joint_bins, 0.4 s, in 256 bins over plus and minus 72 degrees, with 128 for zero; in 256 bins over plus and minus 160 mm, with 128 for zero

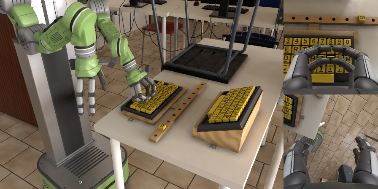R joints 1 0 28 91 108 163 162, 479 -197 210, 1 2 -100, 57 -82 -1, 126, tips 18 -74 147, 18 74 147, -18 74 147, -18 -74 147. L joints -25 -34 43 70 -6 -61 149, 454 105 47, 54 8 -84, 14 -99 0, 2, tips 18 11 129, 18 -7 128, -18 -8 128, -18 8 128. Torso joints 806. Base. Camera 1092 -634 653, -58 63 -51, 75 66 -4

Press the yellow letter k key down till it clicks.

128 129 128 128 128 128 128 255 128 128 128 128 128 128 128 128 128 128 128 128 129 131 125 124 127 132 127 13 128 129 129 128 124 131 128 123 131 128 132 131 128 128 128 128
